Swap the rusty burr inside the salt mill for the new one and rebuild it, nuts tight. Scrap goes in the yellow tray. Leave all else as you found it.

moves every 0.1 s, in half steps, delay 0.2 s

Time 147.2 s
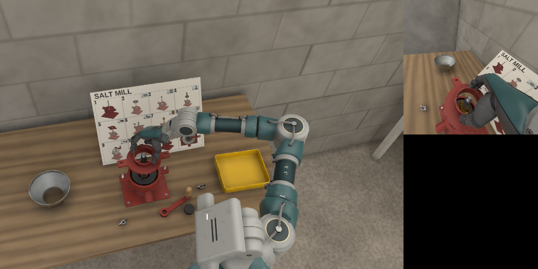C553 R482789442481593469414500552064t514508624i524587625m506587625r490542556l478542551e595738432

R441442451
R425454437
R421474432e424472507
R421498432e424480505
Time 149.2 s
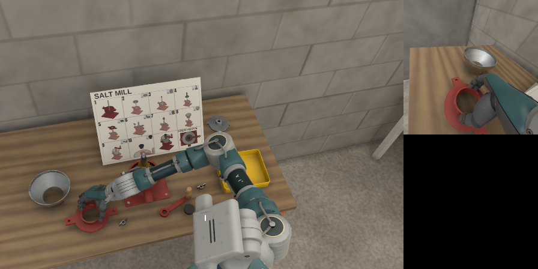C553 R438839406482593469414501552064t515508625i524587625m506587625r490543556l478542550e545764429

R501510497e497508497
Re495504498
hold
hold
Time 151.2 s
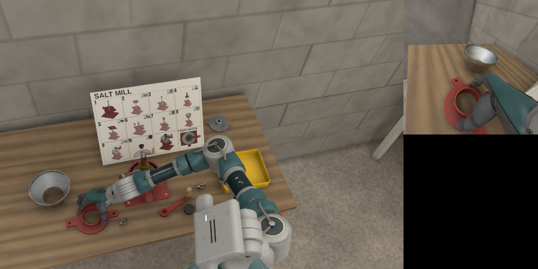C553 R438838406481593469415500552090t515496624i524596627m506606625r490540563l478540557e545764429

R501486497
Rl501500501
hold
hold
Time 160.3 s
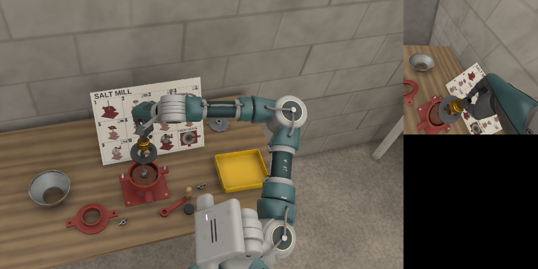C553 R482758441499600502428498569002t515534624i516559626m507545563r490542556l478542551e584716430

hold
hold
R504492499
R509490501
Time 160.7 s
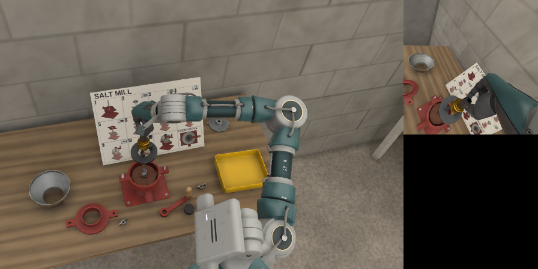C553 R482758441498600502428498569002t515534624i516559626m507545563r490542556l478542551e584716430

R519486506501498502500
R529484511501496502500
R542482517500494500500
R550484521502492499500
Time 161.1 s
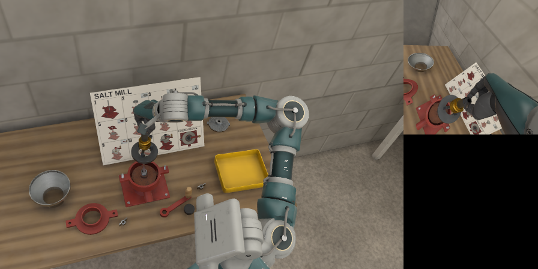C553 R484756443498600502427497568002t515534624i516559626m507545563r490542556l478542551e589717430

R555492523502490499500t506536482r500501500
R558504526500490500500e557524488
R558518526500492500500e557526487
R555530523500492500500e555534487
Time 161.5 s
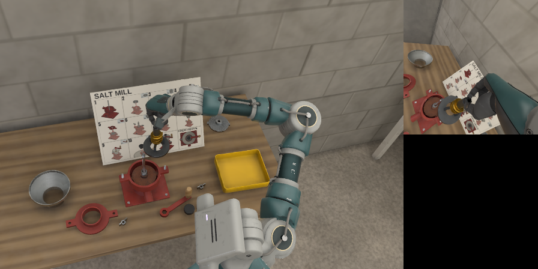C553 R495755448498600502423497564002t515534624i516559626m507545563r490543556l478542551e600721428

R547544520499492498500e545534489
R540554518500494500500e542532487
R535562515500494500500
R532568512
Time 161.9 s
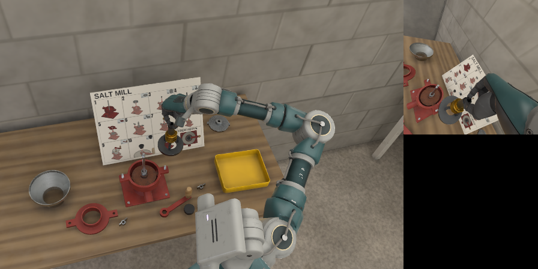C553 R505762453498600502420497560002t515534624i516558626m507545563r490543556l478542551e608726426

R529572511500496500500
R527574510502496499500
R525572510502496499500
R524572509500496500500
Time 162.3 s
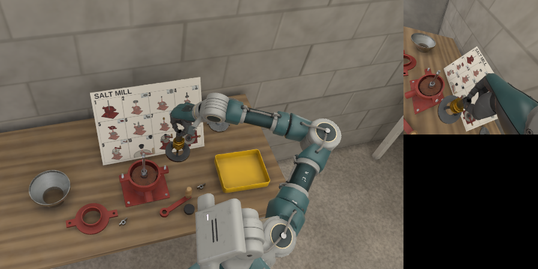C553 R512777457498600501418497557002t516534624i516558626m507545563r490543556l478542551e614733424

R527572510500496500500
R527572510500496500500
R522568509e509516495
R519562506500498500500e507508495
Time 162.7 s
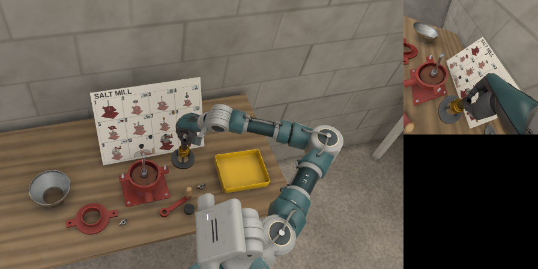C553 R518796460498600502416498554002t516534624i516558626m507545563r490543556l478542551e619740421

R517554505
R513546502503498501500
R508536499
R504526499500498500500
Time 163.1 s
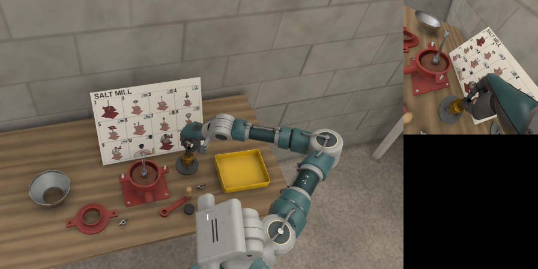C553 R522809462498600501415498553002t516534624i516558626m507545563r490543556l478542551e620742421

R499516498
R499510498
R499504496
R501502496
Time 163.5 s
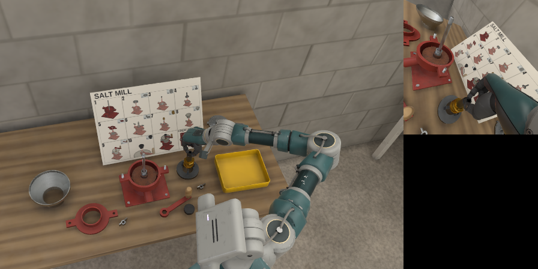C553 R523816462498600501415497552002t516534624i516558626m507545563r490543556l478542551e619743421

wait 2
R501502496t502519493i503480492
Rt500499500i500499500
R501502496i500501500
Rt500498500i500501500
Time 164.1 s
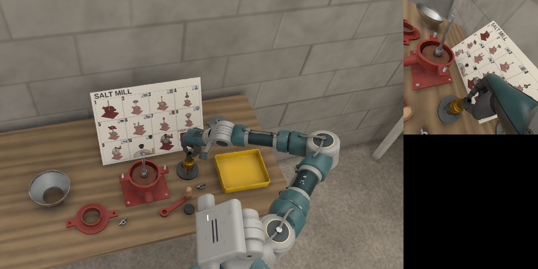C553 R523817462497600501415497552003t515534624i516559626m507545563r490543556l478542551e619744422

Ri500501500
Rt501498500i500502500
Rt500492500i499508499m500498503r500498503l500499503
Rt500490500i500512498m500499503r500497504
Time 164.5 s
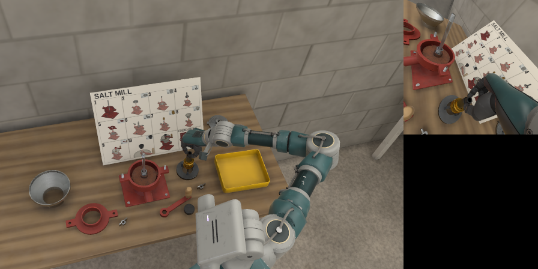C553 R523817462498600501415497552007t515532624i515562626m507545563r490543556l478542551e619744422

Ri500511499m500499507r500498507l501498506
Ri500504500m500500506l500499503
Rt500499500i500499501m500500506r500500504l500500503
Rm500500504r500500502l500500502
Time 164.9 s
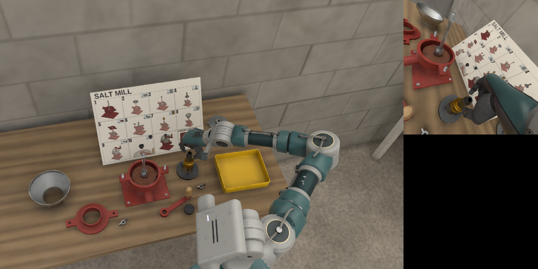C553 R523817462498600501415497552021t515522624i515574625m507544569r490540563l478540556e619744422

R499488498t500499500i500499500m500500503r500500502
R499470498r500500502
R491450493l501500501
R478436484497500503500
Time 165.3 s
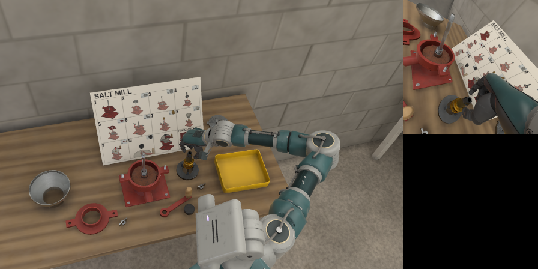C553 R523816462498600501415497552021t515522624i515572625m507544573r490540565l478540558e619744422

R460426478493500505500
R448420473491500505500l500499501e476478515
R441416470489500506500e470472517
R439416466489498506500e468474518
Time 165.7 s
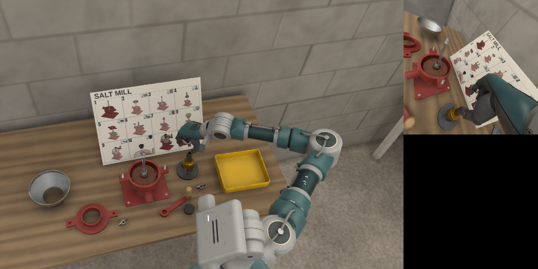C553 R516800459495600498415497552022t515521624i515572625m507544574r490540566l479539559e617740423

R436426463489498506500e460474518
R427440460486500509500
R418468459484500510500
R411494457484500510500
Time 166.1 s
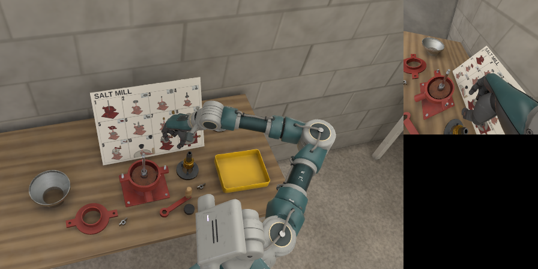C553 R504786453491599491414497552022t515521624i515572625m507544574r490540566l479539560e612736425

R417524457486500509500
R432550462488500508500
R457570475491500505500
R480582486497500503500e480526509
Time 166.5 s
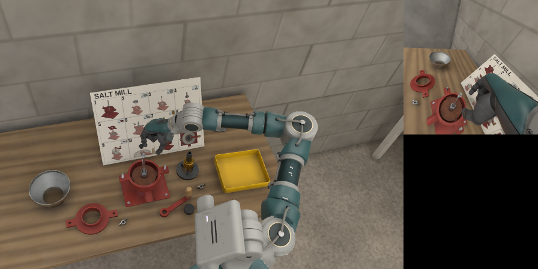C553 R486787444485597480415498552022t515521624i515572625m507544574r490540566l479539560e599734431

R494584496e489528506
R499580496e487526505
R501568497e491526503
R501546497
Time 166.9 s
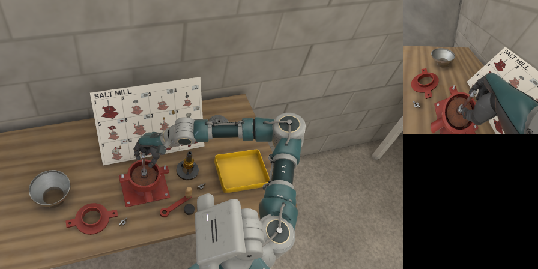C553 R482804442483596477415497552022t515521624i515572625m507544574r490540566l479539560e593739433

R501524497
R499510496
hold
hold
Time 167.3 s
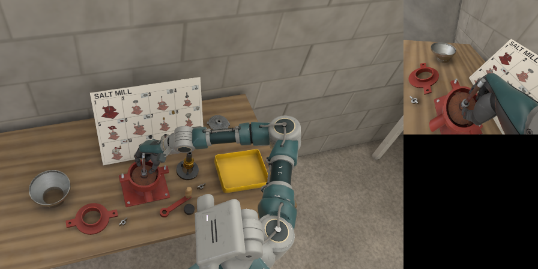C553 R482813442483596477415497552022t515521624i515572625m507544574r490540566l479539560e591743434

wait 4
R499512498
R499526498500498500500
R501530497
R501522496
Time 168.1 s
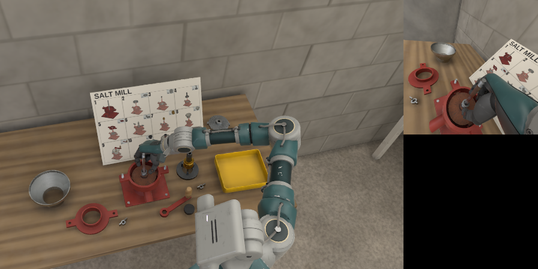C553 R482813442483596477415497552022t515521624i515572625m507544574r490540566l479539560e591744434

R501512496
hold
hold
R499498498t500503500i500497500
